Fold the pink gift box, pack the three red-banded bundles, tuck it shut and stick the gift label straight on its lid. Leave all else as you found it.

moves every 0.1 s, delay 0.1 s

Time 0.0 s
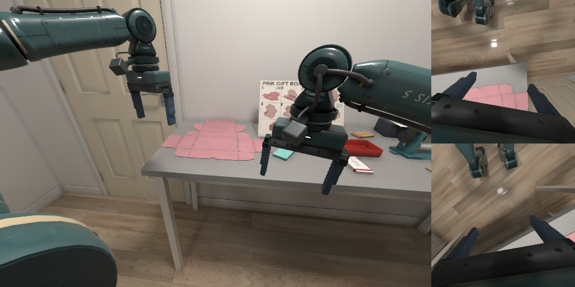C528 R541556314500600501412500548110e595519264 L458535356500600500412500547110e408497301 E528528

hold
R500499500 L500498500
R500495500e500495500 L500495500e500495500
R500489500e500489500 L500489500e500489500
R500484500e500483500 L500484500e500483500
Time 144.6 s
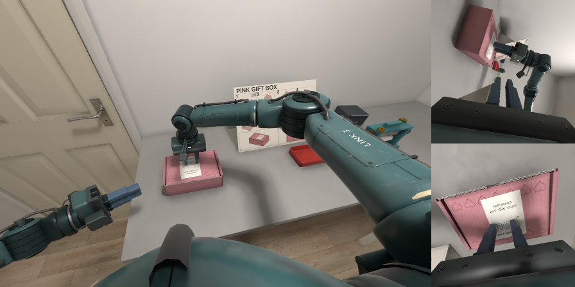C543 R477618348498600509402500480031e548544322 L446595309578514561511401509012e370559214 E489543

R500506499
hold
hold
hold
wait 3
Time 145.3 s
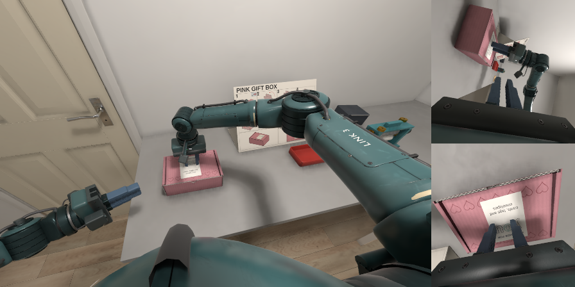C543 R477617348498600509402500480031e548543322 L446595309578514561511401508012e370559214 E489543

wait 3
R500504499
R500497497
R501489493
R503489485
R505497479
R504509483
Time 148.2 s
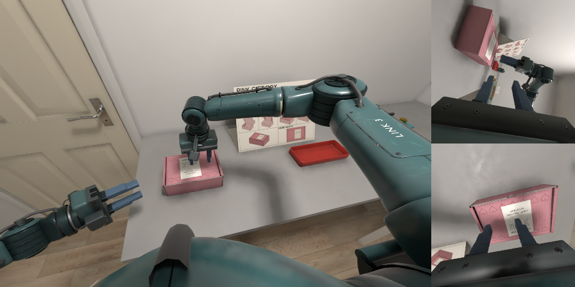C543 R491604342498599511402500480050e565534322 L446595309578514561511401509040e370559214 E489543

R546484509502500501500e546488490
R545484509502500500500e542488488
R545485509502500500500
R545483509502500500500
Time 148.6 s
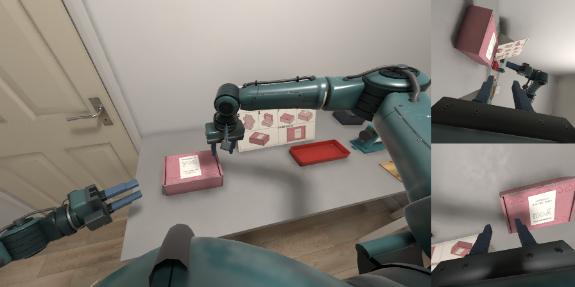C543 R511596347497599514402500480050e584530317 L446594309578514561511401508040e370559214 E489543

R545485508502500500500
R542485508502500500500
R526491505
R509497502
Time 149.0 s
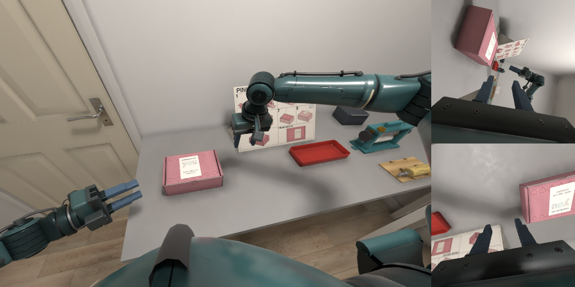C543 R527590350496599517402500480050e598529310 L446595309578514561511401508040e370559214 E489543

R500500501500500500500
hold
hold
hold
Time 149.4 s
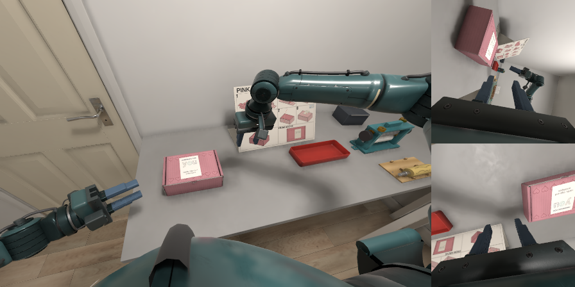C543 R527590350496598517402500480050e598529309 L446595309578514561511401509040e370559214 E489543

hold
hold
hold
hold
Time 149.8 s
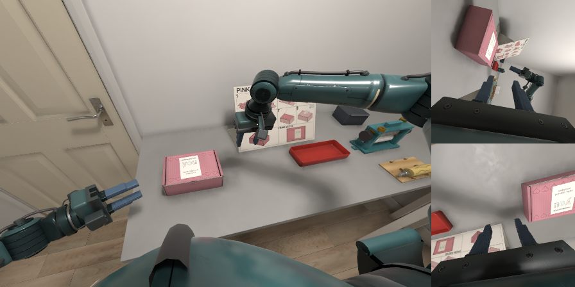C543 R527590350496598517402500480050e598529309 L446595309578514561511401509040e370559214 E489543

hold
hold
hold
hold
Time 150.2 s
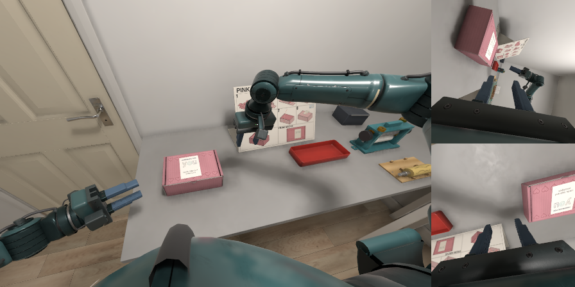C543 R527590350496599517402500480050e598529309 L446595309578514561511401509040e370559214 E489543

done
